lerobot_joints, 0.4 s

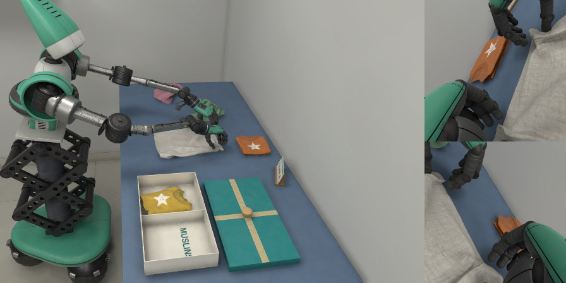R joints 78 22 -67 45 71 -32 -19, 775 -147 27, 31 -1 -95, 80 55 26, 28, tips 15 25 124, 21 69 126, 4 69 126, -13 71 123, -29 71 110. L joints 81 5 -68 32 70 -33 -23, 772 27 24, 30 0 -95, -73 64 -23, 27, tips 15 -27 124, 22 -69 126, 3 -68 126, -13 -69 122, -29 -71 110. Torso joints 207. Base. Camera 384 -1653 990, 20 83 -52, 98 -20 7
{"right_j1.pos": 77.7, "right_j2.pos": 21.8, "right_j3.pos": -67.2, "right_j4.pos": 45.4, "right_j5.pos": 70.9, "right_j6.pos": -32.5, "right_j7.pos": -19.3, "right_grip.pos": 30, "right_thumb_x.pos": 15.5, "right_thumb_y.pos": 25.3, "right_thumb_z.pos": 124.2, "right_index_x.pos": 21.2, "right_index_y.pos": 68.9, "right_index_z.pos": 125.8, "right_middle_x.pos": 3.7, "right_middle_y.pos": 68.5, "right_middle_z.pos": 125.7, "right_ring_x.pos": -13.2, "right_ring_y.pos": 70.8, "right_ring_z.pos": 122.6, "right_little_x.pos": -28.6, "right_little_y.pos": 70.6, "right_little_z.pos": 110.2, "left_j1.pos": 80.8, "left_j2.pos": 4.7, "left_j3.pos": -68.5, "left_j4.pos": 31.8, "left_j5.pos": 70.0, "left_j6.pos": -32.6, "left_j7.pos": -23.0, "left_grip.pos": 28, "left_thumb_x.pos": 15.4, "left_thumb_y.pos": -26.6, "left_thumb_z.pos": 124.1, "left_index_x.pos": 21.9, "left_index_y.pos": -69.4, "left_index_z.pos": 125.5, "left_middle_x.pos": 3.4, "left_middle_y.pos": -68.4, "left_middle_z.pos": 125.7, "left_ring_x.pos": -12.8, "left_ring_y.pos": -68.6, "left_ring_z.pos": 122.1, "left_little_x.pos": -28.8, "left_little_y.pos": -70.9, "left_little_z.pos": 110.0, "t1.pos": 207.0, "forward.pos": 0.0, "left.pos": 0.0, "turn_left.pos": 0.0}

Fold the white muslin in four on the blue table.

{"right_j1.pos": 77.8, "right_j2.pos": 21.7, "right_j3.pos": -66.9, "right_j4.pos": 44.8, "right_j5.pos": 71.5, "right_j6.pos": -32.6, "right_j7.pos": -20.3, "right_grip.pos": 40, "right_thumb_x.pos": 15.4, "right_thumb_y.pos": 19.8, "right_thumb_z.pos": 124.5, "right_index_x.pos": 21.1, "right_index_y.pos": 73.8, "right_index_z.pos": 125.6, "right_middle_x.pos": 4.1, "right_middle_y.pos": 74.0, "right_middle_z.pos": 125.5, "right_ring_x.pos": -12.7, "right_ring_y.pos": 73.5, "right_ring_z.pos": 122.0, "right_little_x.pos": -27.4, "right_little_y.pos": 75.5, "right_little_z.pos": 109.7, "left_j1.pos": 80.7, "left_j2.pos": 4.5, "left_j3.pos": -67.7, "left_j4.pos": 30.8, "left_j5.pos": 71.1, "left_j6.pos": -32.4, "left_j7.pos": -24.8, "left_grip.pos": 39, "left_thumb_x.pos": 15.4, "left_thumb_y.pos": -20.5, "left_thumb_z.pos": 124.2, "left_index_x.pos": 21.4, "left_index_y.pos": -72.8, "left_index_z.pos": 125.5, "left_middle_x.pos": 4.0, "left_middle_y.pos": -72.7, "left_middle_z.pos": 125.2, "left_ring_x.pos": -12.8, "left_ring_y.pos": -74.1, "left_ring_z.pos": 121.1, "left_little_x.pos": -27.2, "left_little_y.pos": -75.8, "left_little_z.pos": 109.0, "t1.pos": 206.9, "forward.pos": 0.0, "left.pos": 0.1, "turn_left.pos": 0.0}
